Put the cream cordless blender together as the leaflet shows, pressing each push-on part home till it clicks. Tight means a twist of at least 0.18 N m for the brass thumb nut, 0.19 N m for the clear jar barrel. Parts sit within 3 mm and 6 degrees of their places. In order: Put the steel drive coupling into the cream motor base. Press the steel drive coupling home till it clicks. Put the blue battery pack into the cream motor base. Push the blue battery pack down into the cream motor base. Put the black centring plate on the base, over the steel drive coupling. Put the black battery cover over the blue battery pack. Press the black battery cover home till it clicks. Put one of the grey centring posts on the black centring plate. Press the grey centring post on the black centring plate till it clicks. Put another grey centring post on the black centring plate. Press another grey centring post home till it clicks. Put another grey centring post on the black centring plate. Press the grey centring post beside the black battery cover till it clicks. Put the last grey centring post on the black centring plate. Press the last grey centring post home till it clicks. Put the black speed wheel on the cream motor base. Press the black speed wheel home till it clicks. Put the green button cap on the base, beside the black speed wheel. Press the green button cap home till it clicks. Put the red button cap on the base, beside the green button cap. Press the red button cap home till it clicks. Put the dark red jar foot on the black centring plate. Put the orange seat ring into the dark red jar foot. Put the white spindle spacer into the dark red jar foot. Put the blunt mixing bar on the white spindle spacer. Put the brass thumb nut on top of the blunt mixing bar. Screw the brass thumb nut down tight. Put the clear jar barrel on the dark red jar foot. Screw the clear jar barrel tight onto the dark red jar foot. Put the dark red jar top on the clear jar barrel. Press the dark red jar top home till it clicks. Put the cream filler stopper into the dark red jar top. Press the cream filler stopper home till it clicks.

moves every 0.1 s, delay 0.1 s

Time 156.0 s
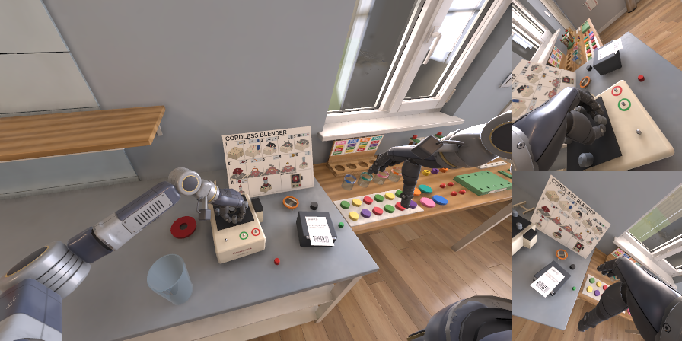C539 R582577334500600500486500599096t515488623i521606624m504606625r487607622l472604602e625573261 L482631348502600501408502461018t514470624i524437626m506437625r490457556l478458551e402591285 E493539

L502488500r500501505l500501503
L506493503t501501500m500499500r500501503l501502505e504492508
L510497505499500501500r500500502l500500503
L511499505r500499504
L509500504r500500504l500500502
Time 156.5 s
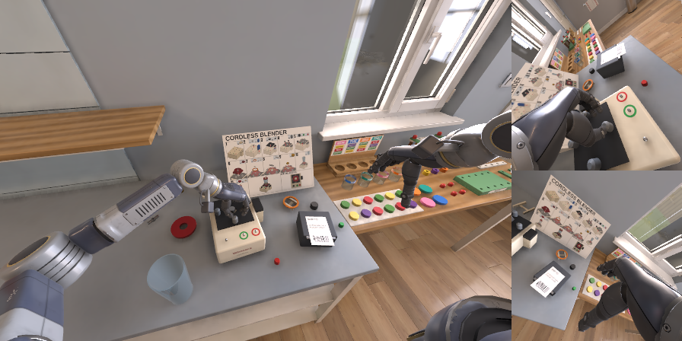C539 R582576334500600500486500599096t515488623i521606624m504606625r487607622l472604602e626573261 L485626350501600500408501461026t515473624i524432626m506433625r490459561l478460556e404587289 E493539

L505503502r500500503
L501506500
L498508498r500501501l501500501
L498510497
L498514498r500501501
